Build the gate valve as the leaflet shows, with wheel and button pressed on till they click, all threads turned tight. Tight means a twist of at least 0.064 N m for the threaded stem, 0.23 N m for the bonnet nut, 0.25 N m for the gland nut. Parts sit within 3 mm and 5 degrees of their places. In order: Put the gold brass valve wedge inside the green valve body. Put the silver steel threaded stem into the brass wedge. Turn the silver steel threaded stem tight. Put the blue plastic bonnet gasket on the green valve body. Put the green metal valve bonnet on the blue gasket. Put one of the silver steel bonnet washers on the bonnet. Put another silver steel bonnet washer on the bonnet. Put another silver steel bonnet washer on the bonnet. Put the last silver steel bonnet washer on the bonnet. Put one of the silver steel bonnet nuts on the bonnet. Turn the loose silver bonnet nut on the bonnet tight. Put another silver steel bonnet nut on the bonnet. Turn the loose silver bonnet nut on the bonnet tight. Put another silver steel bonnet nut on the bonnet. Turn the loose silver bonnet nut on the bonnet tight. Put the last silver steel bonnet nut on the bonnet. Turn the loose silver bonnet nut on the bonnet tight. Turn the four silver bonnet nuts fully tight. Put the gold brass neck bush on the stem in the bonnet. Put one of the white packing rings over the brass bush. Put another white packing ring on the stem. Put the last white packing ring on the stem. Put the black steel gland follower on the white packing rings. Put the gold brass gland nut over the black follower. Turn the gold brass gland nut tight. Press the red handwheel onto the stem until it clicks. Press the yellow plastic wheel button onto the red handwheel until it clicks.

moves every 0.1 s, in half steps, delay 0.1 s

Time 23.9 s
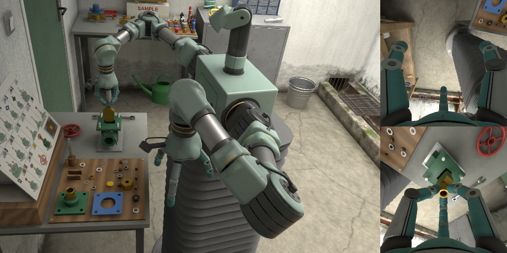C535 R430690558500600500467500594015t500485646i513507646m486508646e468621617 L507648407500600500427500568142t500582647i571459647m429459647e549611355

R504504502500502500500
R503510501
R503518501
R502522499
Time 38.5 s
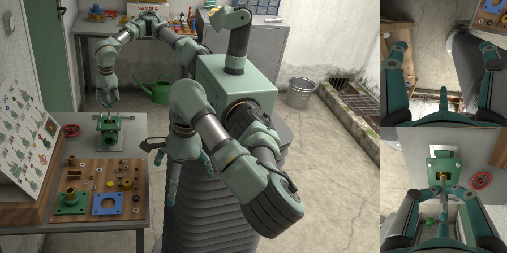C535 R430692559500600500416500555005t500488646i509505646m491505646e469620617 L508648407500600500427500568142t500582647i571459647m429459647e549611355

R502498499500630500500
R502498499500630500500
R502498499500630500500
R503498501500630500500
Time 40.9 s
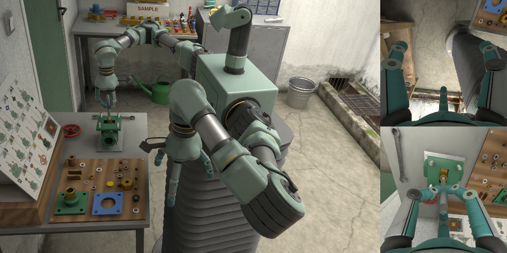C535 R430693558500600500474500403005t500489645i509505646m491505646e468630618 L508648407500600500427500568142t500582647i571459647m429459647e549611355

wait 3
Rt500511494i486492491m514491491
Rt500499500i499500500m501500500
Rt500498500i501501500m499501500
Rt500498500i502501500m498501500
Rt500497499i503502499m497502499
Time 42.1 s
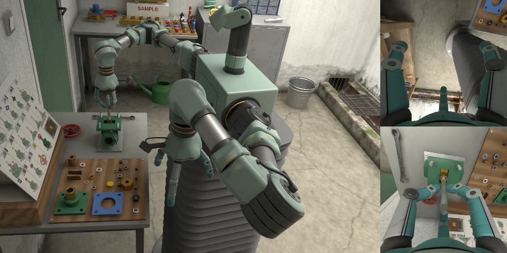C535 R430693559500600500474500403015t500484646i513508646m487508646e469630618 L507648407500600500427500568142t500582647i571459647m429459647e549611355

R502496499500432500500t500499501m498501501
R502496499501392502500i501501501e495486496 Le498500501
R502498499501372502500
R503498501500368500500t500499500
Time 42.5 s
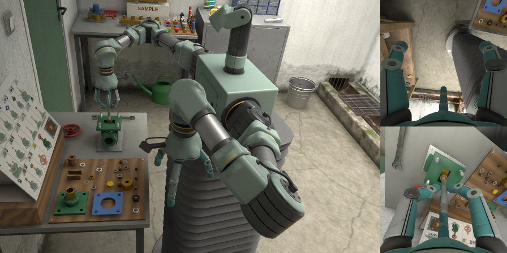C535 R430693558500600500527500404018t500483647i515509647m485509647e468629618 L507648407500600500427500568142t500582647i571459647m429459647e549611355

R503498501500368500500
R501498502500368500500
R502498499500366500500
R502496499500366500500e494486494
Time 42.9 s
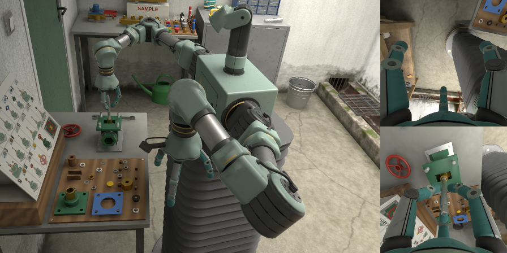C535 R430693559500600500584500445019t500483647i515509647m485509647e468628618 L508648407500600500427500568142t500582647i571459647m429459647e549611355

R502496499500366500500
R503496501500368500500
R503498501500368500500
R503498501500368500500
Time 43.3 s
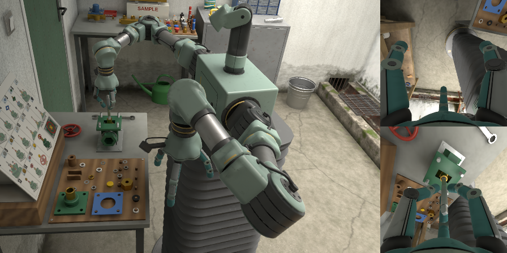C535 R430692558500600500597500524019t500483647i515509647m485509647e468626617 L507648407500600500427500568142t500582647i571459647m429459647e549611355

R503498501500368500500e498486497
R503498501498366501500
R503498501498366501500
R503496501500368500500
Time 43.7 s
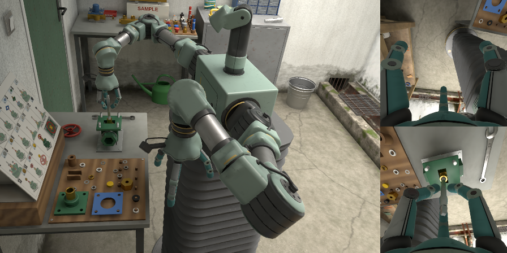C535 R430693559500600500539500592019t500483647i515509647m485509647e468624617 L508648407500600500427500568142t500582647i571459647m429459647e549611355

R503496501500368500500
R502498499500368500500e493484492
R502498499500366500500
R502498499500366500500
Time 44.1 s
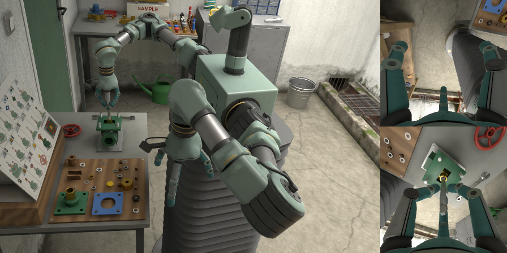C535 R430693558500600500469500595019t500483647i515509647m485509647e468622617 L507648407500600500427500568142t500582647i571459647m429459647e549611355

R503498501500366500500
R503498501500368500500t500505500i495497500m505497500
R503496501500368500500
R502496499500392500500t500505500i495497500m505497500e497486495
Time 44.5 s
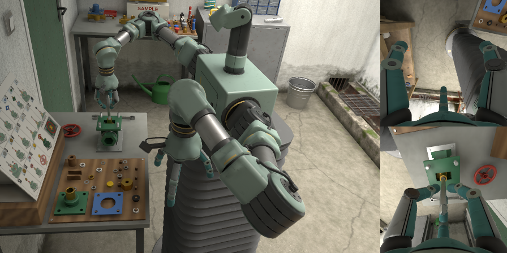C535 R430693559500600500406500533013t500486647i512507647m488507647e468620617 L508648407500600500427500568142t500582647i571459647m429459647e549611355

R502496499500436500500t500505500i495497500m505497500
R501498502500474500500t500500499i495497499m501499499
Rt500505497i493496496m508496496
Rt500514492i483490488m519490488
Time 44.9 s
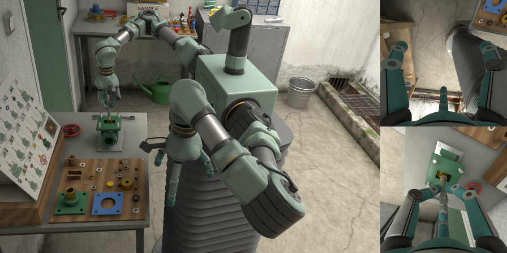C535 R430692558500600500400500505009t500486647i510506648m488506648e468619616 L508648407500600500427500568142t500582647i571459647m429459647e549611355

R503498501t500521488i476486481m527486481
Rt500517491i481488486m522489485
hold
R502496499500526500500
R502496499500568500500
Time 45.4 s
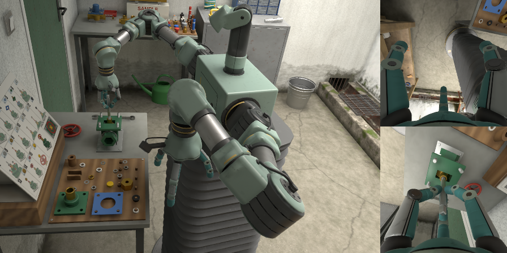C535 R430693559500600500400500505006t500488646i508505646m490505647e468619616 L507648407500600500427500568142t500582647i571459647m429459647e549611355

R502496499500608500500
R503496501500626500500
R503496501501632502500t500517491i479489485m521487485
R503496501501632502500t500519489i476487482m523485482e497508499
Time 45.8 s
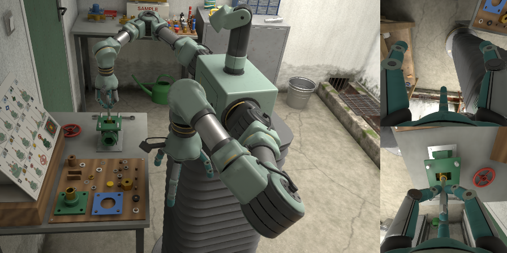C535 R430693558500600500417500555006t500488646i509504646m491506647e468620617 L507648407500600500427500568142t500582647i571459647m429459647e549611355

R503496501500634500500t500522487i474486479m525484479
R502496499500634500500t500522486i473485478m526483478
R502496499500634500500
R502496499501632502500e496504498
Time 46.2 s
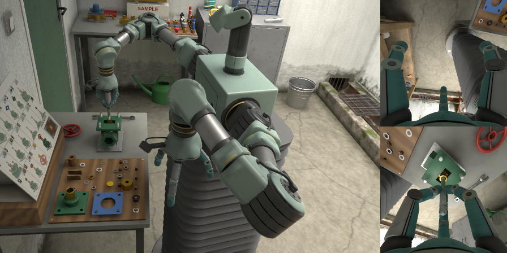C535 R430693559500600500494500600005t500488646i509504646m491506646e468623617 L507648407500600500427500568142t500582647i571459647m429459647e549611355

R503496501501632502500
R503496501501632502500
R503496501500634500500
R502496499500634500500
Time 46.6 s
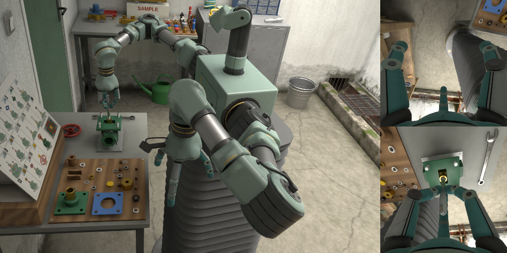C535 R430693559500600500561500579005t500489646i509504646m491506646e468624617 L508648407500600500427500568142t500582647i571459647m429459647e549611355

R502496499500634500500
R502496499500632500500e497506499
R503496501500632500500i473486479m526482478
R503496501501632502500
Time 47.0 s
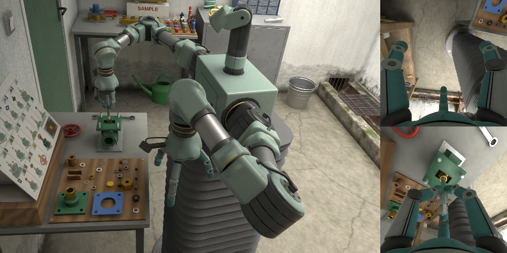C535 R430693558501600500600499499005t500489646i509504646m491506646e468626617 L507648407500600500427500568142t500582647i571459647m429459647e549611355

R503496501501634502500
R502496499500634500500
R502496499500634500500e496506498
R502496499500632500500
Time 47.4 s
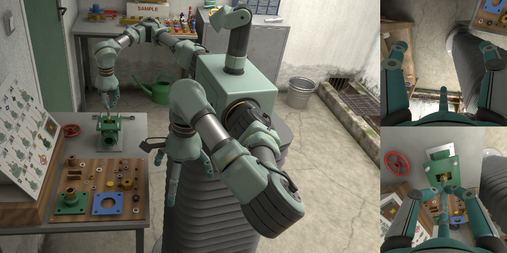C535 R430693558500600500567500426005t500489646i509505646m491505646e468629618 L507648407500600500427500568142t500582647i571459647m429459647e549611355

R503496501500632500500
R503496501500632500500
R503496501500608500500m525481478
R503496501500566500500
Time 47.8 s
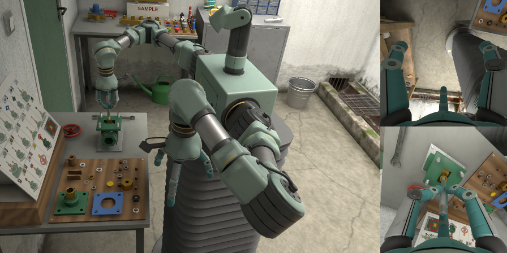C535 R430693559500600500493500400005t500489646i509505646m491505646e468630618 L507648407500600500427500568142t500582647i571459647m429459647e549611355

Rt500520489i475488482m523482481
Rt500516492i480491487m518485486
hold
Rt500516491
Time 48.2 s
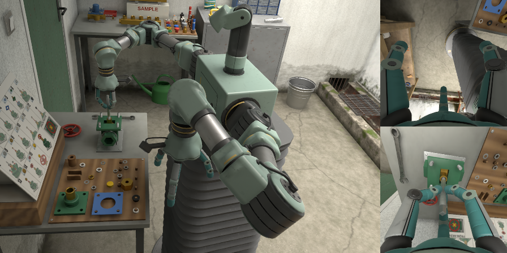C535 R430693559500600500474500404006t500488646i509505646m491505646e469631618 L508648407500600500427500568142t500582647i571459647m429459647e549611355

Rt500508496i489495494m510492494
Rt500500499i499500500m501500500
Rt500499500i501501500m499501500
Rt500498500i502501500m498501500
R502498499t500497499i503502499m497501499
Rt500496499i503502499m497501499
Rt500498500
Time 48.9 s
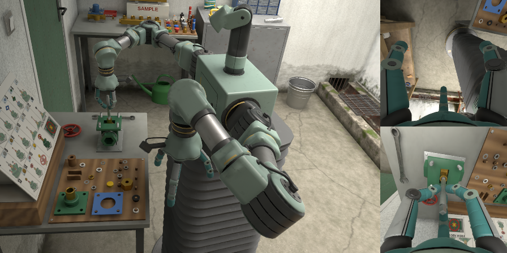C535 R430693559500600500474500403012t500485647i512506647m488506647e469631618 L508648407500600500427500568142t500582647i571459647m429459647e549611355

hold
R503498501500476500500i502501500m498501500
R503498501500432500500e498488497
R503496501500392500500
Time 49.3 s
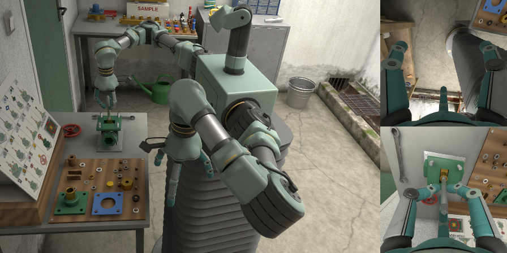C535 R430693559500600500482500402017t500483646i514508646m486508646e468630618 L507648407500600500427500568142t500582647i571459647m429459647e549611355

R503496501500372500500
R502496499500368500500t500499500m500501500
R502498499500368500500
R502498499500368500500
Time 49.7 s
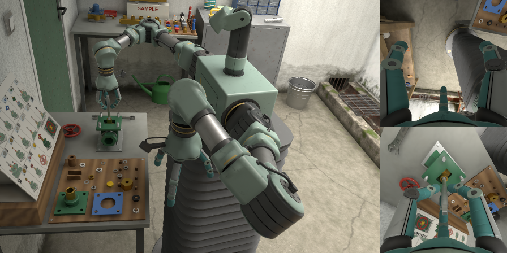C535 R430693559501600500555500416019t500483647i515508646m485508646e468628617 L508648407500600500427500568142t500582647i571459647m429459647e549612355

R503498501501368502500e495488496
R503498501500366500500
R503498501500366500500
R504500500500366500500
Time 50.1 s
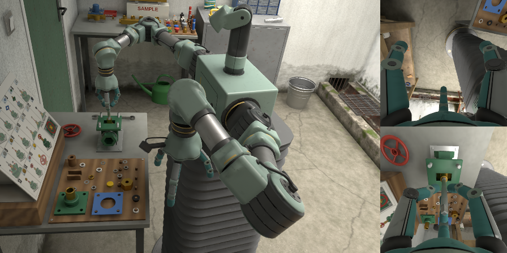C535 R430693559500600501599500483019t500482647i515508646m485509646e468626617 L507648407500600500427500568142t500582647i571459647m429459647e549611355

R503498501498368501500e502488499
R503496501498368501500
R503496501500368500500
R502494499500368500500
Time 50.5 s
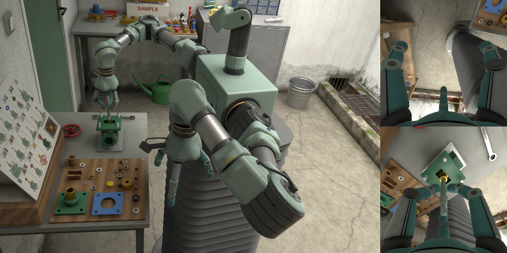C535 R430693559500600500585500552019t500482647i515508646m485509646e468625617 L508648407500600500427500568142t500582647i571459647m429459647e549612355

R502496499500366500500
R503498501500368500500
R503498501500366500500e498482497
R503498501500368500500
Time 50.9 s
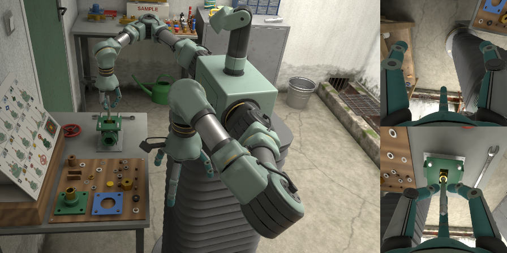C535 R430693558500600500520500598019t500482647i515508646m485509646e468624617 L507648407500600500427500568142t500582647i571459647m429459647e549612355

R503498501500368500500
R502498499500368500500
R502498499500366500500
R502496499500366500500t500505500i496498500m504498500
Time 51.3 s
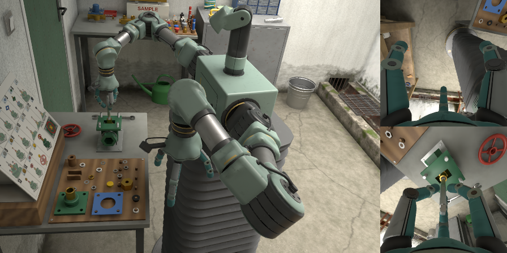C535 R430693558500600500434500575019t500482647i515508646m485509646e468621616 L508648407500600500427500568142t500582647i571459647m429459647e549612355

R501496502500366500500
R501496502500392500500t500505500e498484497
R503498501500436500500t500505500i496498500m504497500
Rt500499500i496498500m504497500
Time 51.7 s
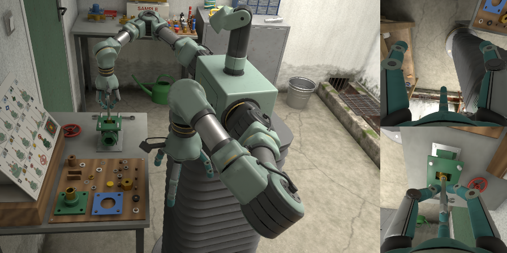C535 R430693559500600500401500510011t500487647i512507646m488507646e468619616 L508648407500600500427500568142t500582647i571459647m429459647e549611355

Rt500499500i496498500m500499500
Rt500506497i494497497m506497497
R501498502500500500500t500516492i484491489m517491489
Rt500519490i480489485m521488485
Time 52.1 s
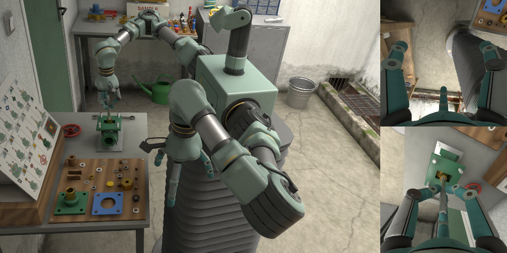C535 R430693558500600500400500505009t500486647i510506647m489506647e468618616 L508648407500600500427500568142t500582647i571459647m429459647e549611355

Rt500517491
hold
R503496501500524500500m519489487
R502496499500568500500
